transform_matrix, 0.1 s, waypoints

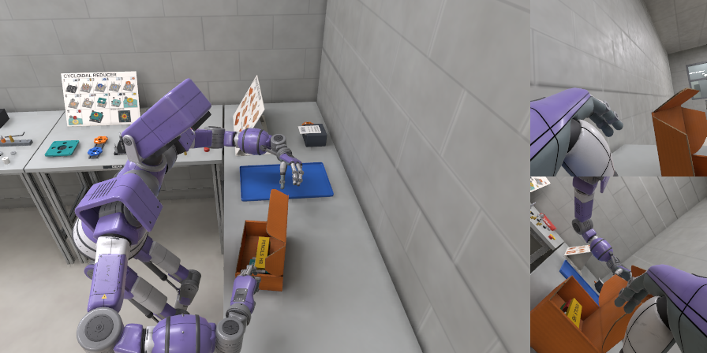R 434 -241 161, 27 60 -75, -11 79 60, 72, tips 15 3 124, 23 90 125, 6 90 125, -10 40 66. L 520 213 197, 4 -80 -60, -60 46 -65, 73, tips 15 -3 125, 24 -91 125, 6 -91 125, -10 -41 66. Base. Camera 535 -869 1093, -8 78 -62, 99 10 0
right matrix: -0.956 -0.111 0.273 0.434 0.080 0.793 0.603 -0.241 -0.284 0.598 -0.749 0.161; gripper: 0.072; thumb: 0.015 0.003 0.124; index: 0.023 0.090 0.125; middle: 0.006 0.090 0.125; ring: -0.010 0.040 0.066
left matrix: -0.797 -0.602 0.037 0.520 -0.386 0.461 -0.799 0.213 0.464 -0.651 -0.600 0.197; gripper: 0.073; thumb: 0.015 -0.003 0.125; index: 0.024 -0.091 0.125; middle: 0.006 -0.091 0.125; ring: -0.010 -0.041 0.066
base: 0.000 0.000 0.000

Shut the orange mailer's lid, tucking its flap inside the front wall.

right matrix: -0.946 0.310 0.097 0.488 0.282 0.636 0.719 -0.250 0.161 0.707 -0.689 0.181; middle: 0.006 0.089 0.125
left matrix: -0.798 -0.601 0.036 0.520 -0.385 0.463 -0.798 0.213 0.463 -0.651 -0.601 0.197; index: 0.024 -0.090 0.125; middle: 0.006 -0.090 0.125
